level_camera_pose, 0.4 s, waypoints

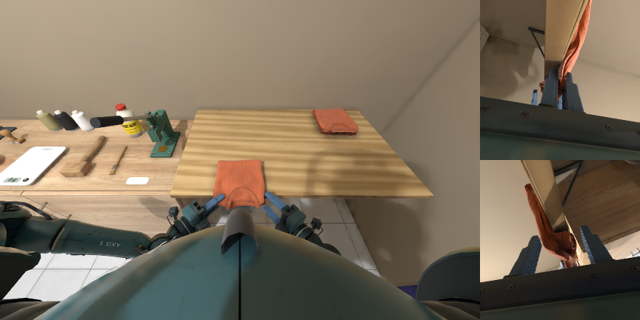R 94 492 244, -56 17 81, 0 98 -21, 60. L -63 484 253, 71 5 71, 1 -100 6, 8. Base. Head 0 49. Camera 1278, 0 75 66, 100 0 0
R523623311444517581500598479060 L484621313571505571501400506008 B500500500 E500500

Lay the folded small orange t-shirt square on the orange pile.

R523622313445519582499597476075 L484621313571506571501400507007
